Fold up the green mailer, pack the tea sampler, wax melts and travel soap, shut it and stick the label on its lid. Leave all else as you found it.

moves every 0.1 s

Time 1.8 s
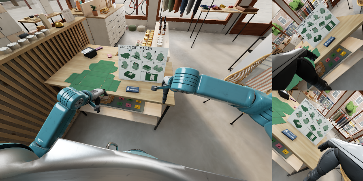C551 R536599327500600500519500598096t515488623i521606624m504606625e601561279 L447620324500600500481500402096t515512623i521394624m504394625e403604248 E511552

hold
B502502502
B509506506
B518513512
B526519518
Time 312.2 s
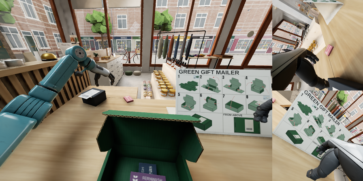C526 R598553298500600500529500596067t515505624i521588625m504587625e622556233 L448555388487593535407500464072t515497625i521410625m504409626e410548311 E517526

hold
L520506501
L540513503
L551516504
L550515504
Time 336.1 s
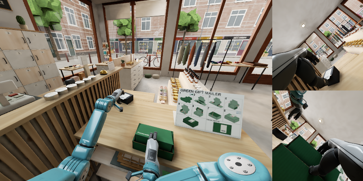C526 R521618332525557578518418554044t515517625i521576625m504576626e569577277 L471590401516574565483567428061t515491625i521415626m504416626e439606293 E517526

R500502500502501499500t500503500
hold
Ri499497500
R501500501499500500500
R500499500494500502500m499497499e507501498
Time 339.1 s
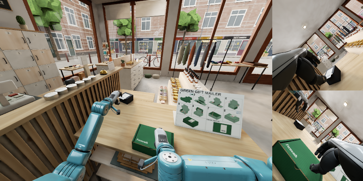C526 R528610328510591541510459590031t515524624i521571625m504570625e590571272 L467591398516571568483570430040t515482625i521425626m504427626e435608289 E517526

R528495502491483499500t500503500m500496500e544473480 L486507491504499499500t500497500i500506500m500504500
R528495502491483499500t500504500i500496500m500495500 L486507491504499499500t500497500
R529495502491483499500t500505500i500495500m500495500 L487507492503500500500t500497499i500504499m500503499
R529494503491483498500m500495500 L486506492503500500500t501488497i500508498m500505498
R528495503490483498500t500504500i500495500m500495500 L486507491503500499500t500499500i500501500m500501500
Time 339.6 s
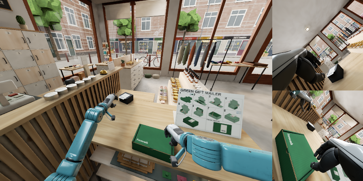C526 R543607328503596527480474595019t515530625i521564625m504562625e610558260 L459594394516567573485575435024t515472623i521434624m504432624e429612282 E517526

R527495503490483499500t500504500i500495500m500495500 L487506491504500499500i500498501m500499501
R527495503491483499500t500505500i500495500m500495500 L487506492504499499500i500496501m500498501
R528495503491483499500t500505500i500495500m500495500e511472487 L487507492504499499500
R528495503491483498500t500505500i500495500m500495500 L486507491504500499500
R528495503491483498500t499505500i500495500m500495500 L486507491503500499500
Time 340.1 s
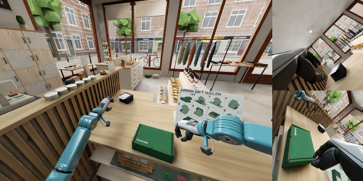C526 R557605329500599510451491587005t516536625i521557626m504555625e618545251 L452597389517561577486579441031t515477624i521430625m504430625e423614274 E517526

R527495503490483498500t499505500i500495500m500495500 L486506492503500499500
R525495503491484499500t500505500i500495500 L488506492503500499500
R515497501495489500500t500503500i500498500m500499500 L492504495502500500500
R505500499498496500500t501510497i499493498m500496499
R500501499t502521491i498486494m500493496
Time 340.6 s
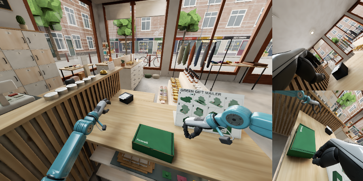C526 R566603329500600500437500577000t515542624i521552626m504550625e618542251 L448599387518558579487581443031t515477625i521430625m504430625e419615270 E517526

Rt504531484i498479489m501489494
Rt504524488i499483492m501493496
Rt503515493i500489495m500496498 B504500498
Rt502506497i501494498m499499500 B515500492
Rt501499500i502499500m499501501 B529499483
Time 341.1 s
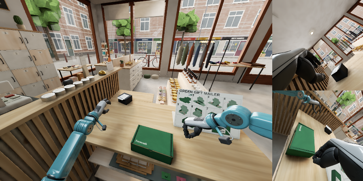C526 R566603330500600501437500577000t514544623i521551625m504549624e618542252 L448599387518558579487581443031t515477625i521430625m504430625e419615271 E517526

B543497475
Rt500500499m500501500 B552496470
B557496468
Rt500501499 B557497468
B552497470
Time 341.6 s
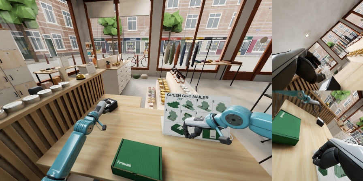C526 R566604329500600500437500577000t514542623i522552626m504550625e617542249 L448599387518558579487581443031t515477625i521430625m504430625e417615266 E517526

B542497475
Rm501499500 B529498483
B514499492
hold
Ri500498499
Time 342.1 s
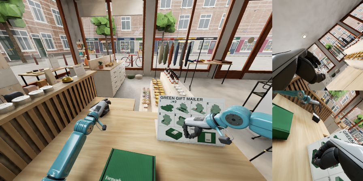C526 R566604329500600500437500577000t514542623i522552626m504549625e618542251 L448599387518558579487581443031t515477625i521430625m504430625e419615269 E517526

Rt500502500
hold
hold
hold
E501501
E512512
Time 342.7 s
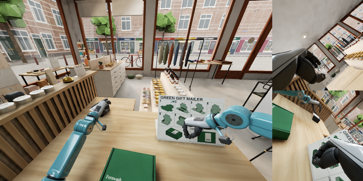C526 R566603329500600500437500577000t514542623i522552625m504549625e618542251 L448599387518558579487581443031t515477625i521430625m504430625e419615270 E517526

E534533
E556555
E563562
E548547
Rt501503499i499498499
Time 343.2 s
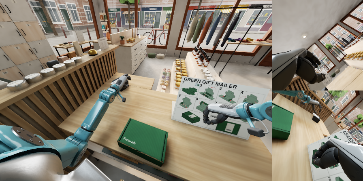C540 R588598312500600500457500590000t514542623i522552625m504549625e620537223 L488594396536558573474581448031t515477625i521430625m504430625e431610289 E531540

hold
hold
hold
hold
hold
L479505507501500499500
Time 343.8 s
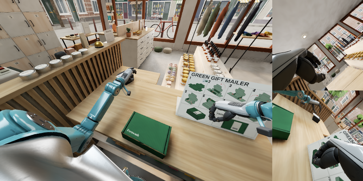C542 R591598309500600500461500592000t515542623i521552625m504549625e619537219 L494594397539558571472581449031t515477625i521430625m504430625e433609292 E533542

L458511514502500499500
L446514518503500498500
L447513518503500498500
L448512517503500498500
L449513517503499499500
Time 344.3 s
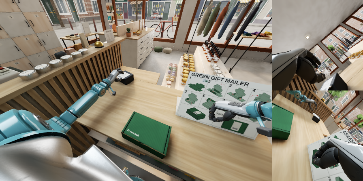C542 R591598309500600500461500592000t515542623i521552625m504549625e619537219 L467600406541553574475585453031t515477625i521430625m504430625e409598296 E533542

Rt500502500 L450517518503499499500
L455521519502500499500
L473531518502500499500
L492538516
L502529510
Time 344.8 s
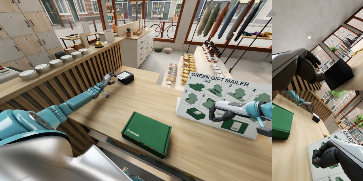C542 R591598309500600500461500592000t514542624i521552625m504550625e619537219 L452615415542550576476587456031t515477625i521430625m504430625e405588304 E533542

hold
hold
hold
L500501500
L504501503
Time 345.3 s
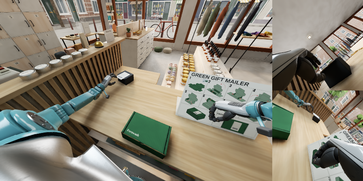C542 R591598309500600500461500592000t514542624i521552625m504550625e619537219 L452616416541550576476587456031t515477625i521430625m504430625e407589306 E533542

L509501508500501500500
L513501513500502500500
Rt500502499 L513501514
L512501513
L512501512
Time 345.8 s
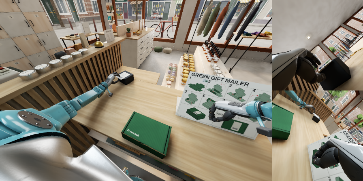C542 R591598309500600500461500592000t514542624i521552625m504550625e619537219 L459617422543550575475587457031t515477625i521430625m504430625e414588312 E533542

L510500509
L505500505
hold
hold
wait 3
L499500499
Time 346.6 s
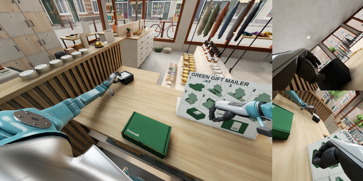C542 R591598309500600500461500592000t514542624i521552625m504550625e619537219 L461617424543550575475587457031t515477625i521430625m504430625e417588314 E533542

hold
hold
hold
Lt500494500i500505500m500505500
hold
Lt500494500i500505500m500505500
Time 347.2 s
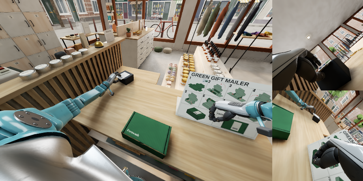C542 R591598309500600500461500592000t514542624i521552625m504550625e619537219 L460617423543550575475587457022t515472625i521434625m504435626e417588314 E533542

Lt500495500i500506500m500506500
Lt500496500i500505500m500505500
Lt500495500i500506500m500506500
L500501500t500495500i500506500m500506500
Lt500495500i500506500m500506500
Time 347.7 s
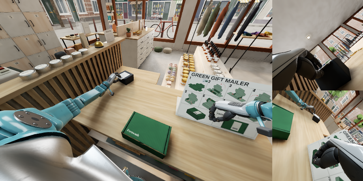C542 R591598309500600500461500592000t514542624i521552625m504550625e619537219 L460617423543550575475587457009t515466625i521442626m504442626e417588314 E533542

Lt500495500i500506500m500506500
Lt500495500i500506500m500506500
Lt500495500m500502500
Lt500495498i500504498m500502498
Lt501490496i499506497m500503497
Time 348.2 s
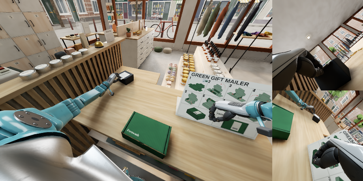C542 R591598309500600500461500592000t514542624i521552625m504550625e620537219 L460617423543550575475587457001t515462625i521447626m504446626e417588314 E533542

Lt502486494i499508496m501505497
hold
Lt501488496
Lt501490496
hold
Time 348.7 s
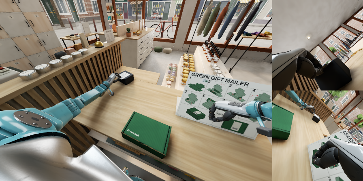C542 R591598309500600500461500592000t514542624i521552625m504550625e619537219 L460616424543549576475587457000t515460624i521447626m505446625e417588314 E533542

hold
hold
Le504506497
Le507510494
Le508511494
